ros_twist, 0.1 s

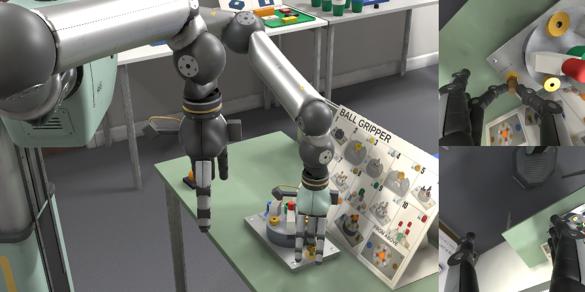R 361 -303 396, 0 0 -100, 0 100 0, 126, tips 0 -75 145, 23 74 147, 0 74 147, -23 74 147. L 570 17 71, -1 1 -100, 20 98 1, 11, tips 0 16 144, 23 -78 145, 0 -13 146, -23 -84 143. Base. Camera 440 -1092 897, -6 88 -46, 100 5 -4

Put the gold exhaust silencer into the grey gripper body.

right_twist: {linear: {x: 0.000, y: 0.000, z: 0.000}, angular: {x: 0.00, y: 0.00, z: 0.00}}
right_gripper: {position: 0.126}
right_thumb: {thumb_x: 0.000, thumb_y: 0.000, thumb_z: 0.000}
right_index: {index_x: 0.000, index_y: 0.000, index_z: 0.000}
right_middle: {middle_x: 0.000, middle_y: 0.000, middle_z: 0.000}
right_ring: {ring_x: 0.000, ring_y: 0.000, ring_z: 0.000}
left_twist: {linear: {x: -0.007, y: 0.001, z: -0.011}, angular: {x: 0.00, y: 0.00, z: 0.00}}
left_gripper: {position: 0.000}
left_thumb: {thumb_x: 0.000, thumb_y: 0.000, thumb_z: 0.000}
left_index: {index_x: 0.000, index_y: 0.000, index_z: 0.000}
left_middle: {middle_x: 0.000, middle_y: 0.000, middle_z: 0.000}
left_ring: {ring_x: 0.000, ring_y: 0.000, ring_z: 0.000}
cmd_vel: {linear: {x: 0.000, y: 0.000}, angular: {z: 0.00}}
